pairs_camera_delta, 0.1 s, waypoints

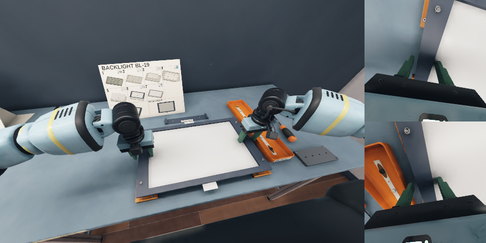R 293 78 549, -1 69 72, -98 13 -14, 59. L -158 135 492, 0 69 72, 98 -13 13, 55. Base. Head -10 45. Camera 494, 0 -71 -70

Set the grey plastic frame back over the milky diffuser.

R: position x=-1 y=+0 z=+0 rotation rx=+0.0 ry=+0.7 rz=+0.3 grip=+7 | L: position x=+0 y=+0 z=+0 rotation rx=-0.1 ry=+0.0 rz=+0.0 grip=+17 | base forward=+0 left=+1 turn_left=+0.0
